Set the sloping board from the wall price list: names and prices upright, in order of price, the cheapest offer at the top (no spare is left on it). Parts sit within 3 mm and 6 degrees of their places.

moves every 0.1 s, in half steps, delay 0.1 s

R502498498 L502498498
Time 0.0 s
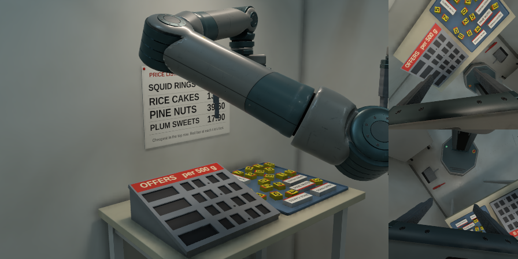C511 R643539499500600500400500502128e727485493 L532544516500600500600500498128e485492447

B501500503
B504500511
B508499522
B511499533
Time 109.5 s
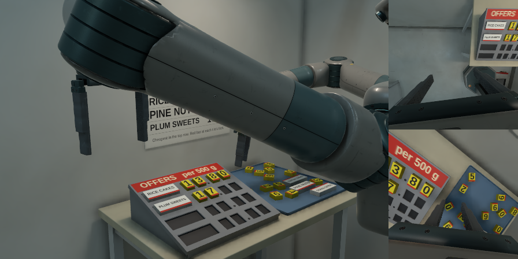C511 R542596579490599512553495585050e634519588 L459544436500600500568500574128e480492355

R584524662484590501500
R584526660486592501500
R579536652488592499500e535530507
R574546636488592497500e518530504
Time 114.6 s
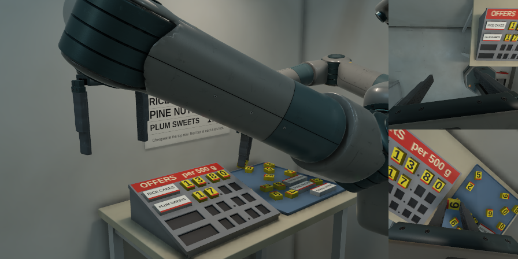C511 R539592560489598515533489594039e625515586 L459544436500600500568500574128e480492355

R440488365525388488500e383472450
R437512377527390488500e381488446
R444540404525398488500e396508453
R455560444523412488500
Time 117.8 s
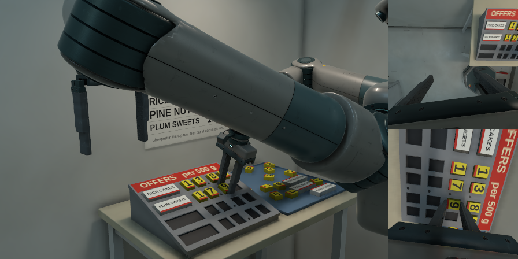C511 R523606537481595524442469575039e596517575 L459544436500600500568500574128e480492355

hold
hold
R504498500500500502500
R506490498
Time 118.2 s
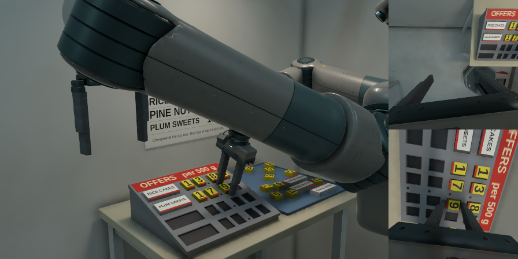C511 R522606537481595524441469575050e596517575 L459544436500600500568500574128e480492355

R508474495
R518456500500500500500
R535444511498500498500
R559446537496500496500e571466528
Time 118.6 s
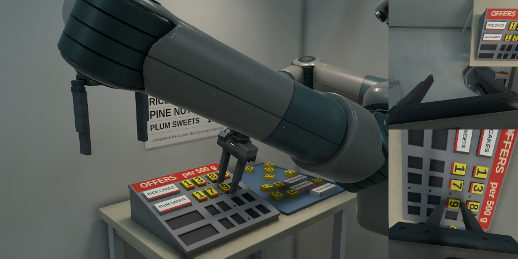C511 R524602536480595524441469575050e599514576 L459544436500600500568500574128e480492355

R582460571494500495500e606476543
R599480598491498493500
R606500616491498493500
R607512621491498493500
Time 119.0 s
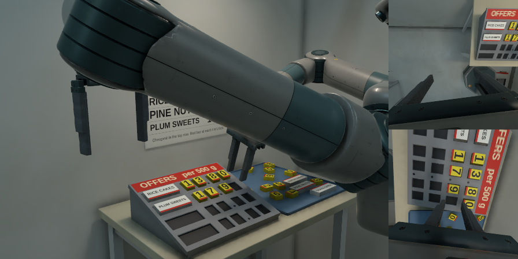C511 R536596547483596521440473575050e617512583 L459544436500600500568500574128e480492355

R607518625491498493500
R607522625491498491500e641530530
R607524627493500491500e634526521
R607524627493500491500
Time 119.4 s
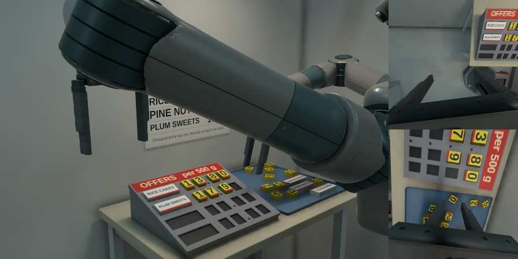C511 R550599564486598516438479576050e635516588 L459544436500600500568500574128e480492355

R605524628493500493500
R605524628491498493500
R607524627491498493500
R607524627491498493500e592528494
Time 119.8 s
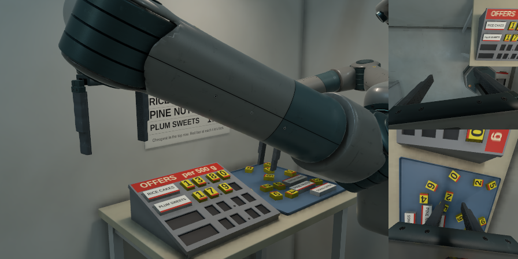C511 R568603586490599511437486576050e660522590 L459544436500600500568500574128e480492355

R607524625493498493500e578522491
R603526624493498493500
R598528616493498493500
R587532605493500493500
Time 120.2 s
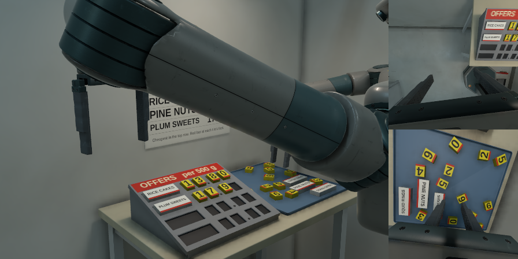C511 R584608606494600506435492576050e672526588 L459544436500600500568500574128e480492355

R573536586493500491500
R556536564493500493500
R535536537493498493500
R519528516
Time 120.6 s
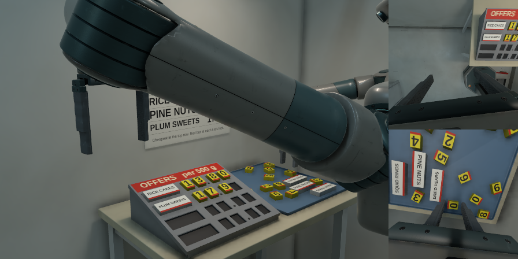C511 R595613619498600501435498576050e675529588 L459544436500600500568500574128e480492355

hold
hold
R502500500
hold
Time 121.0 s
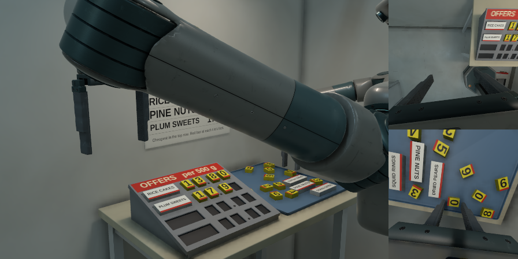C511 R597616621500600500434500576050e674530588 L459544436500600500568500574128e480492355

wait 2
R500498498
hold
R498498496
hold
R500498498
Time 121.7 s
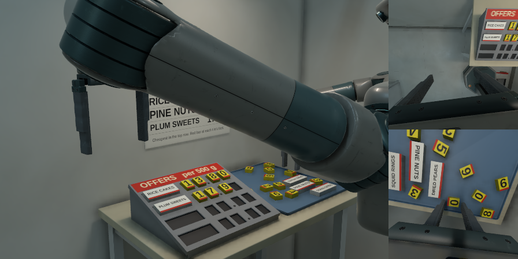C511 R597616620500600500434500576050e674530588 L459544436500600500568500574128e480492355

hold
hold
R500510496
R499522494
R499530494e488506503
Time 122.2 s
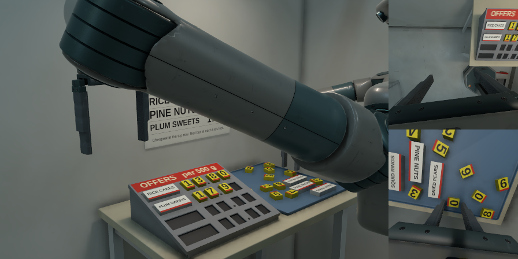C511 R596618620500600500434500576050e673531588 L459544436500600500568500574128e480492355

R500528496e488504503
R502518498
hold
hold
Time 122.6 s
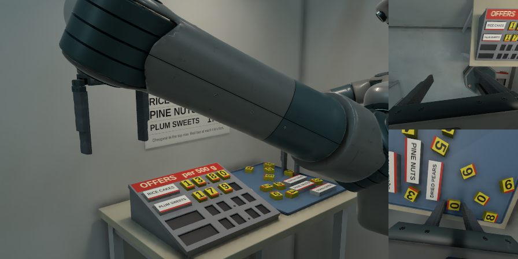C511 R596621620500600500434500576050e673531588 L459544436500600500568500574128e480492355

hold
hold
R500498498500500500484
hold
hold
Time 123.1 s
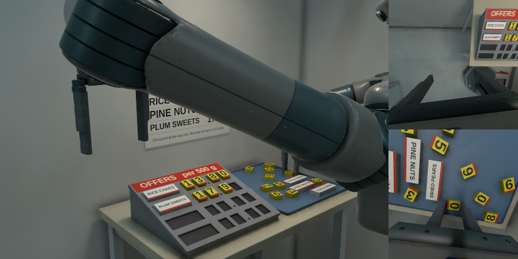C511 R596622620500600500434500576039e673531588 L459544436500600500568500574128e480492355

hold
R502490500500500500494
R502474500
R495452490502500502500
R484434477
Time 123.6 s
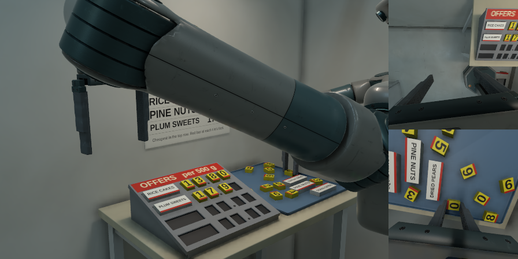C511 R596621620500600500434500576039e673531588 L459544436500600500568500574128e480492355

R464426451506500503500
R441428423506502505500
R421438396509502507500e470466503
R407450377509502509500
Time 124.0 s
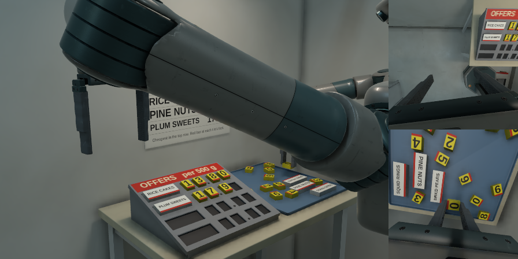C511 R590609612498600503435496576039e672526588 L459544436500600500568500574128e480492355

R401460368511502509500
R398466362509502509500
R396470360509502509500e400468506
R396474358509502509500e388466503
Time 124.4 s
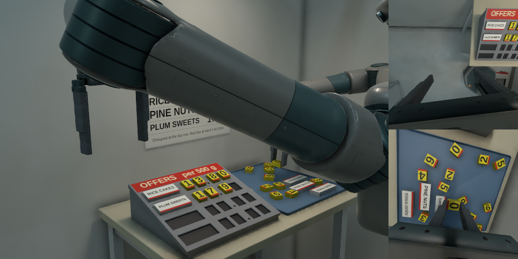C511 R574603593493599509436489576039e661521589 L459544436500600500568500574128e480492355

R396474358509502511500e377466498
R396474358509502511500e367466491
R394474358509502511500e356466484
R394476358509502511500e347466475
